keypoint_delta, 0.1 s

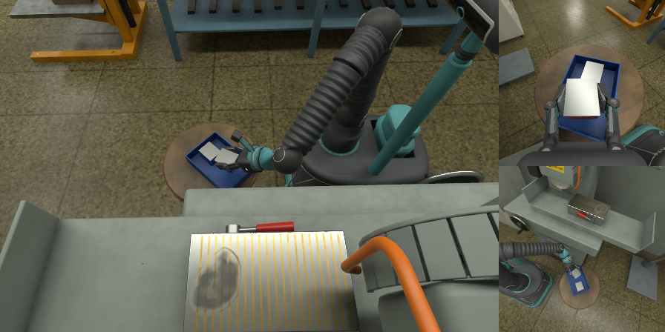R -89 778 450, -74 57 35, 43 0 90, 50. Camera 1485, -2 88 48, 100 2 0

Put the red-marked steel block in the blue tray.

R503512497505501508496501491
